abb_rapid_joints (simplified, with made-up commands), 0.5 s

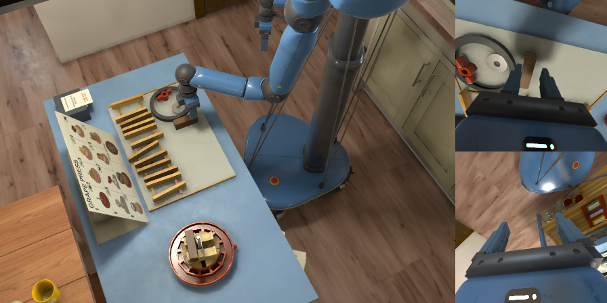R joints 0 -43 132 0 -89 0, 176 -215 889, 0 0 -100, 0 100 0, 94. L joints -8 3 95 0 -98 38, 451 165 868, 0 0 -100, -50 87 0, 39. Torso joints 782. Base. Camera 207 1213 2355, 5 -51 -86, -100 -7 -2
T_ROB_R: MoveAbsJ [-0.4,-43.1,131.8,0.0,-88.8,0.4], v10, fine, tool0;
T_ROB_R: g_MoveTo 94.0;
T_ROB_L: MoveAbsJ [-7.8,2.8,94.9,-0.2,-97.7,37.7], v10, fine, tool0;
T_ROB_L: g_MoveTo 38.8;
Set_torso [782.4];
Set_base [0.0,0.0,0.0];

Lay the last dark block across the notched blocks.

T_ROB_L: MoveAbsJ [-8.2,2.9,93.5,0.2,-96.2,37.2], v20, fine, tool0;
Set_base [-0.1,0.1,0.0];
